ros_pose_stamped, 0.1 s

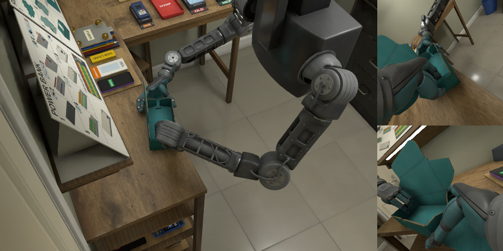R 422 -207 830, 20 88 -44, 98 -15 14, 96, tips 16 -22 118, 21 115 119, 4 116 120, -13 116 116. L 464 -35 841, 14 -4 -99, 30 95 0, 14, tips 15 -34 123, 21 -62 125, 4 -63 122, -12 -63 121. Base. Camera 769 796 2110, -26 -54 -80, -90 43 0
right_pose: {position: {x: 0.4220, y: -0.2068, z: 0.8303}, orientation: {x: -0.619, y: -0.580, z: -0.439, w: 0.296}}
right_gripper: {position: 0.0960}
right_thumb: {thumb_x: 0.0156, thumb_y: -0.0225, thumb_z: 0.1176}
right_index: {index_x: 0.0214, index_y: 0.1152, index_z: 0.1189}
right_middle: {middle_x: 0.0042, middle_y: 0.1159, middle_z: 0.1196}
right_ring: {ring_x: -0.0127, ring_y: 0.1161, ring_z: 0.1159}
left_pose: {position: {x: 0.4644, y: -0.0345, z: 0.8412}, orientation: {x: 0.154, y: 0.985, z: -0.010, w: 0.073}}
left_gripper: {position: 0.0138}
left_thumb: {thumb_x: 0.0151, thumb_y: -0.0338, thumb_z: 0.1232}
left_index: {index_x: 0.0206, index_y: -0.0618, index_z: 0.1249}
left_middle: {middle_x: 0.0038, middle_y: -0.0634, middle_z: 0.1225}
left_ring: {ring_x: -0.0119, ring_y: -0.0628, ring_z: 0.1207}
base: {forward: 0.0000, left: 0.0000, turn_left: 0.000}

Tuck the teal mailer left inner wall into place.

right_pose: {position: {x: 0.4223, y: -0.2063, z: 0.8303}, orientation: {x: -0.618, y: -0.582, z: -0.439, w: 0.295}}
right_thumb: {thumb_x: 0.0136, thumb_y: -0.0205, thumb_z: 0.1176}
right_index: {index_x: 0.0218, index_y: 0.1147, index_z: 0.1195}
right_middle: {middle_x: 0.0042, middle_y: 0.1159, middle_z: 0.1195}
right_ring: {ring_x: -0.0126, ring_y: 0.1166, ring_z: 0.1165}
left_pose: {position: {x: 0.4700, y: -0.0300, z: 0.8782}, orientation: {x: 0.152, y: 0.985, z: -0.025, w: 0.071}}
left_gripper: {position: 0.0275}
left_thumb: {thumb_x: 0.0151, thumb_y: -0.0238, thumb_z: 0.1242}
left_index: {index_x: 0.0205, index_y: -0.0674, index_z: 0.1250}
left_middle: {middle_x: 0.0038, middle_y: -0.0664, middle_z: 0.1245}
left_ring: {ring_x: -0.0119, ring_y: -0.0675, ring_z: 0.1216}
base: {forward: 0.0000, left: 0.0001, turn_left: 0.000}
